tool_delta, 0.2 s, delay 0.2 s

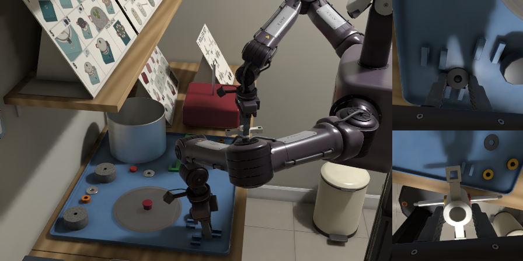R 172 864 1418, 0 100 0, -17 0 99, 41. L 40 989 1046, 21 98 -2, 3 2 100, 32. Base. Camera 1008, 0 52 85, 100 -1 0

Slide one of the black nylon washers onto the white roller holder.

R503488502500500503490 L494508483495501504468 B500500499
